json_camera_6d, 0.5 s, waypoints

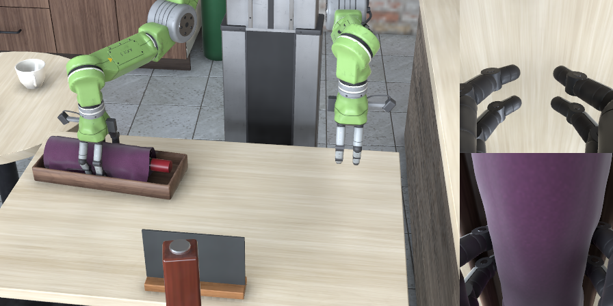R -311 25 1865, 4 80 60, 25 -59 77, 63, tips 18 -37 145, 18 42 147, -18 43 146, -18 -37 146. L 257 -2 1670, 2 84 55, -15 55 -82, 32, tips 18 24 147, 18 -24 147, -18 -24 146, -18 24 147. Base. Camera 1069, -2 -84 -55
{"right": {"position": [-0.311, 0.025, 1.865], "rotation": [-0.968, -0.115, 0.225, 0.248, -0.591, 0.767], "gripper": 0.063, "thumb": [0.018, -0.037, 0.145], "index": [0.018, 0.042, 0.147], "middle": [-0.018, 0.043, 0.146], "ring": [-0.018, -0.037, 0.146]}, "left": {"position": [0.257, -0.002, 1.670], "rotation": [0.989, 0.062, -0.137, -0.149, 0.546, -0.824], "gripper": 0.032, "thumb": [0.018, 0.024, 0.147], "index": [0.018, -0.024, 0.147], "middle": [-0.018, -0.024, 0.146], "ring": [-0.018, 0.024, 0.147]}, "base": [0.000, 0.000, 0.000]}

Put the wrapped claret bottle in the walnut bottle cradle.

{"right": {"position": [-0.313, 0.005, 1.846], "rotation": [-0.968, -0.119, 0.223, 0.249, -0.595, 0.764], "gripper": 0.095, "thumb": [0.018, -0.055, 0.146], "index": [0.018, 0.056, 0.146], "middle": [-0.018, 0.056, 0.147], "ring": [-0.018, -0.056, 0.146]}, "left": {"position": [0.257, -0.002, 1.669], "rotation": [0.989, 0.061, -0.138, -0.149, 0.547, -0.824], "gripper": 0.032, "thumb": [0.018, 0.024, 0.147], "index": [0.018, -0.025, 0.147], "middle": [-0.018, -0.024, 0.146], "ring": [-0.018, 0.024, 0.147]}, "base": [0.000, 0.000, 0.000]}
